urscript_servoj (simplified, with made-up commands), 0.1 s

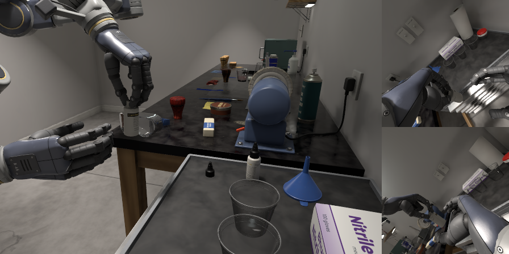R joints -79 59 131 107 52 -92 -23, 444 0 168, 23 97 8, 97 -23 7, 62, tips 15 9 125, 21 85 125, 4 85 125, -12 86 122, -28 88 109. L joints 35 99 -87 110 63 -76 72, 489 74 208, 2 0 -100, -99 13 -2, 8, tips 13 -35 124, 23 -58 125, 6 -58 126, -10 -42 56, -22 -42 51. Torso joints 645. Camera 754 -383 342, -27 90 -35, 96 29 0
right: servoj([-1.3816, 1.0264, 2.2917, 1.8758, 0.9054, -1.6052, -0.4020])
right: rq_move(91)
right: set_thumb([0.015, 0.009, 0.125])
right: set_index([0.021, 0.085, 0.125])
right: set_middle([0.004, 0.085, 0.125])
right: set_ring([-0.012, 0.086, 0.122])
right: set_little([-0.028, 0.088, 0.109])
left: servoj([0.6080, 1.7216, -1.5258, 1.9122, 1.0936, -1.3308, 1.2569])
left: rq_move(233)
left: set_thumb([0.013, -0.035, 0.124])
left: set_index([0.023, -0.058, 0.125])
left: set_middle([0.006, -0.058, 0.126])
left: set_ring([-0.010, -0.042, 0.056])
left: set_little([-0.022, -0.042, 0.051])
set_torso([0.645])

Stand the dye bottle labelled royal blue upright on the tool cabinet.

right: servoj([-1.3332, 0.9623, 2.3050, 1.8860, 0.9421, -1.6831, -0.3539])
right: rq_move(92)
right: set_thumb([0.015, 0.009, 0.124])
right: set_ring([-0.012, 0.085, 0.122])
left: servoj([0.5996, 1.7024, -1.5423, 1.7602, 1.1201, -1.2552, 1.1285])
left: rq_move(255)
left: set_thumb([0.016, -0.051, 0.118])
left: set_index([0.023, -0.051, 0.122])
left: set_middle([0.006, -0.049, 0.121])
left: set_ring([-0.010, -0.041, 0.057])
set_torso([0.646])
